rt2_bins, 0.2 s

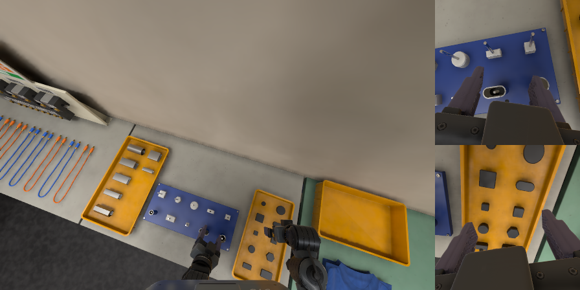R 139 -250 173, 0 0 -100, 0 -100 0, 94. L 123 26 146, 57 -19 -80, -57 -79 -22, 66. Base. Head 0 69. Camera 216 0 941, 36 0 -93, 0 -100 0

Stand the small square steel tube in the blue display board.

0 128 128 128 128 128 128 0 151 155 127 149 140 112 70 128 128 128 128 128
